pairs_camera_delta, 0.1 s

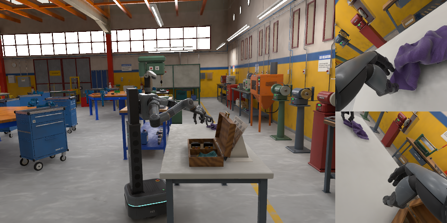R 286 99 2276, 6 98 16, 92 -12 36, 40, tips 17 18 123, 26 75 124, 6 75 125, -13 40 66. L 496 155 2937, 7 99 15, -99 9 -14, 34, tips 17 -22 124, 26 -72 125, 6 -72 125, -13 -40 67. Base. Camera 1429, -3 -99 -15

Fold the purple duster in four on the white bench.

R: position x=+0 y=+0 z=+0 grip=+1 thumb thumb_x=+0 thumb_y=+0 thumb_z=+0 index index_x=+0 index_y=+0 index_z=+0 middle middle_x=+0 middle_y=+0 middle_z=+0 ring ring_x=+0 ring_y=+1 ring_z=+0 | L: position x=+1 y=+7 z=+2 rotation rx=+0.1 ry=+0.0 rz=-0.1 grip=-1 thumb thumb_x=+0 thumb_y=+1 thumb_z=+0 index index_x=+0 index_y=+0 index_z=+0 middle middle_x=+0 middle_y=+0 middle_z=+0 ring ring_x=+0 ring_y=+0 ring_z=+0 | base forward=+0 left=+0 turn_left=+0.0
